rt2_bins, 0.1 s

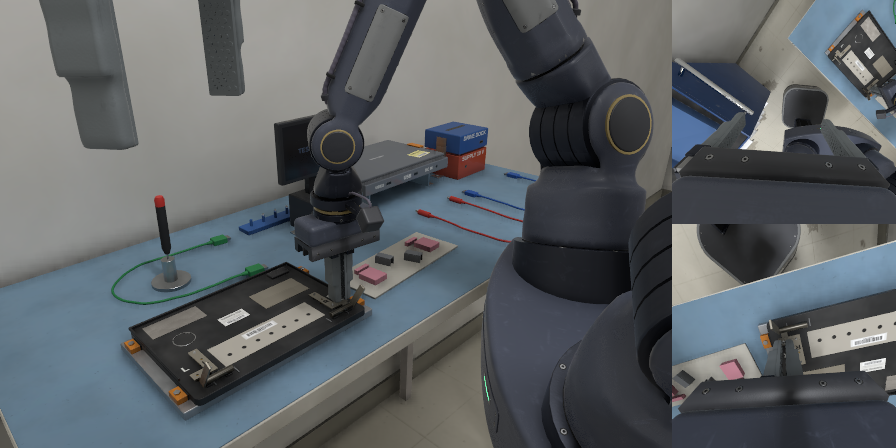R 373 -137 42, 0 0 -100, 70 71 0, 5. L 366 256 391, 0 0 -100, 0 -100 0, 110. Base. Camera 230 501 435, 20 -89 -40, -98 -21 -2

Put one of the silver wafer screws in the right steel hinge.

0 128 128 128 128 128 102 255 128 128 128 128 128 128 0 128 128 128
